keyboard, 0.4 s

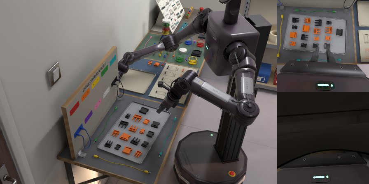R -211 1211 1533, -51 20 -84, 10 98 17, 108. L 111 1119 1254, -45 87 21, 42 0 91, 24. Base. Camera 1276, 0 63 78, 100 0 0

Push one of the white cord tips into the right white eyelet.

R> d7 f1 w19 i1 e1 l1
